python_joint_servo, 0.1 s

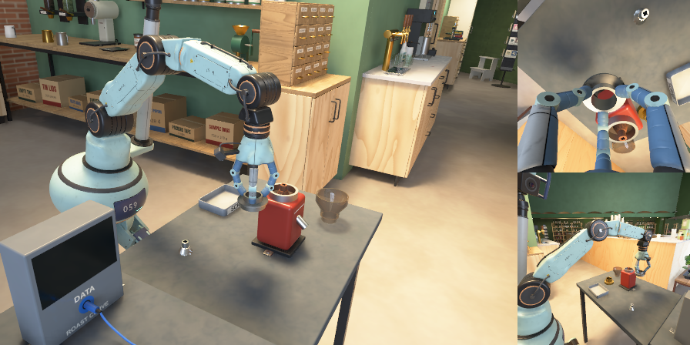R joints 11 34 56 2 79 -129, 589 -114 198, 0 1 -100, -46 89 1, 40, tips 0 -27 145, 25 13 146, -25 13 146. Torso joints 157. Base. Camera 1003 -848 626, -44 80 -40, 86 50 5
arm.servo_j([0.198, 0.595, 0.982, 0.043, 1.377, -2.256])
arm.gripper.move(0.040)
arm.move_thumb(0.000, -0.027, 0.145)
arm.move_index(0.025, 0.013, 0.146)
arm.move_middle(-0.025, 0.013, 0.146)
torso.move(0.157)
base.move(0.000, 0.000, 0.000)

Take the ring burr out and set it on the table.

arm.servo_j([0.265, 0.616, 1.038, 0.048, 1.306, -2.258])
arm.gripper.move(0.025)
arm.move_thumb(0.000, -0.008, 0.137)
arm.move_index(-0.003, -0.001, 0.131)
arm.move_middle(0.002, -0.002, 0.131)
